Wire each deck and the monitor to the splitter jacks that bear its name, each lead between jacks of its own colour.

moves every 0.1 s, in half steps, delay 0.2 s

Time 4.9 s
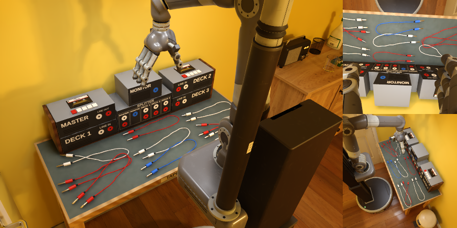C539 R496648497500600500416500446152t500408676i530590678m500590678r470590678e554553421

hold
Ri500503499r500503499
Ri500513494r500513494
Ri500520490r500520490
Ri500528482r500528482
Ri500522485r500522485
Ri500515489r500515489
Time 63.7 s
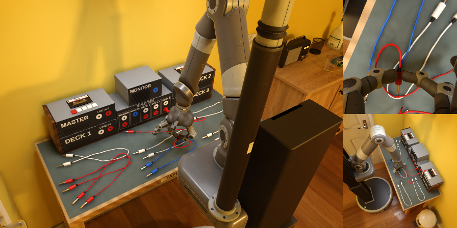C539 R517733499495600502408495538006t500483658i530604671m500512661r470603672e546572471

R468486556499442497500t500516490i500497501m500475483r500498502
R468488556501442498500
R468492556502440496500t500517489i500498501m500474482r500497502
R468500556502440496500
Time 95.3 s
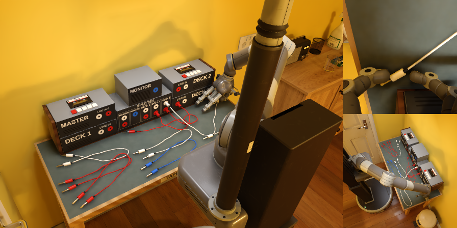C539 R576746583485598510417493444033t500471658i530625657m500527660r470624657e601620497

Rt500503500m500495500
Rt500503500m500495500
Rt500504500m500495500
Rt500499500m500499500
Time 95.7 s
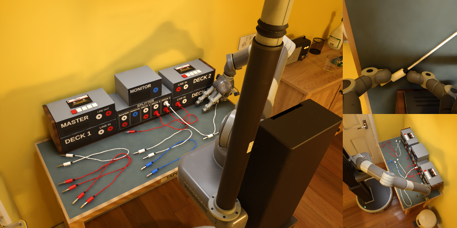C539 R576746583485598510417493444026t500473658i530625657m500522660r470624657e602620497

Rt500503497i500497503m500493496r500498502
Rt500509495i500493506m500485492r500493506
Rt500513494i500493506m500481490
Rt500508497i500493506m500490496r500492506
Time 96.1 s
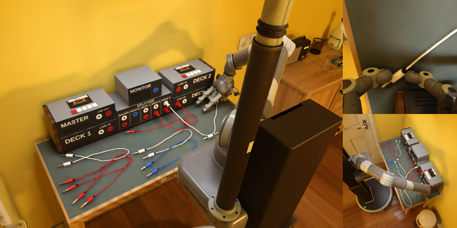C539 R576746582484598510417493444019t500475657i530624658m500517659r470624658e602620497

Rt500504500i500492506m500498501r500492506
Ri500492506r500492506
R501500498t500505499i500492506m500495499r500492505
R502500494t500505498i500492505m500493497r500492505
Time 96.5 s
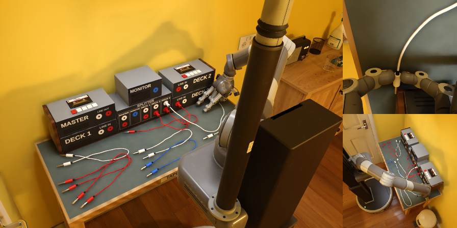C539 R576746583484598510417493444008t500480656i530616664m500511657r470615664e602620497

R505502493t500506498m500491496r500492505
R505502493t500507497i500496503m500489495r500492505
R505502493t500508496i500493504m500488493r500492504
R507502492t500509495m500486492
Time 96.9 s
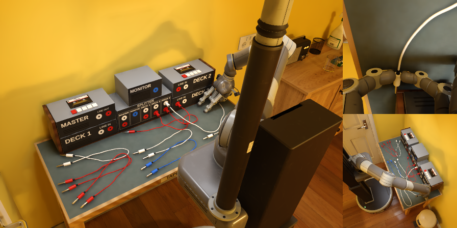C539 R576746581484598510417492445007t500481657i530610669m500511658r470605672e602619496

Rt500511494i500498501m500484490
Rr500496502
R503506499t500513494m500482490
hold
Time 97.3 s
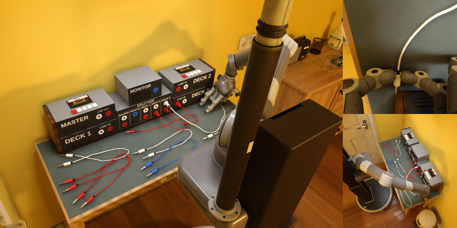C539 R577745580483598509417491445007t500481657i530607671m500510659r470598675e603619496

R503504499503498497500
hold
hold
hold
